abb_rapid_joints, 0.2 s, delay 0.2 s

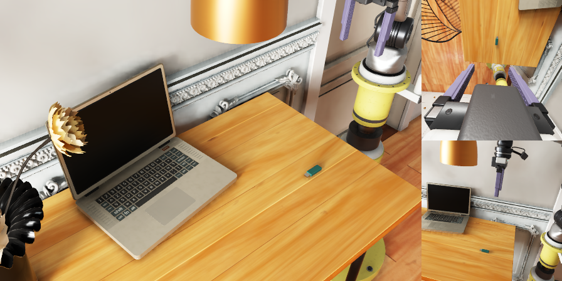R joints -20 9 4 78 0 89 20, 366 132 1159, 0 0 -100, 0 -100 0, 80. Camera 1162 622 1628, -47 -60 -65, -79 62 0
MoveAbsJ [-19.8,9.0,4.0,78.3,0.0,88.7,19.8], vmax, fine, tool0;
g_MoveTo 80.0;

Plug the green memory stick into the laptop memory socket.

MoveAbsJ [-19.7,8.0,6.0,81.7,0.0,84.3,19.7], vmax, fine, tool0;
g_MoveTo 76.0;
